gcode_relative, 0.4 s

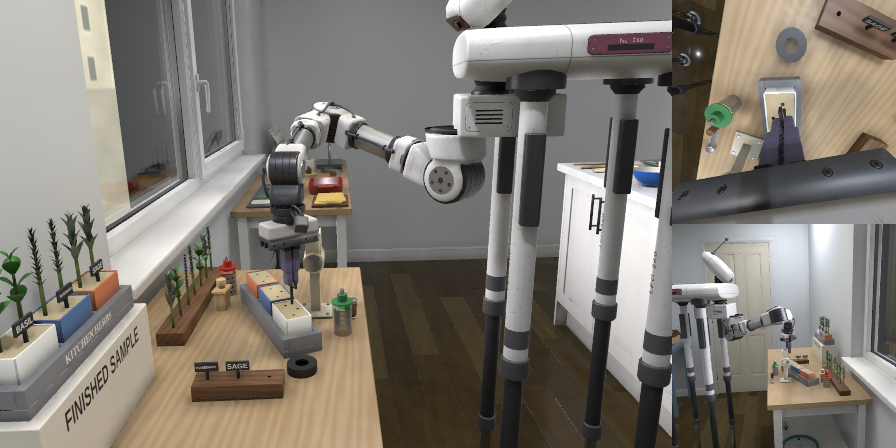R 571 193 156, 1 0 -100, 73 69 0, 3. Base. Camera 319 1207 539, 15 -96 -25, -99 -15 -3

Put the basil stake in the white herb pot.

G91 G1 X-2.2 Y-27.0 Z-5.6 A0.0 B0.2 C-9.1 S0.3
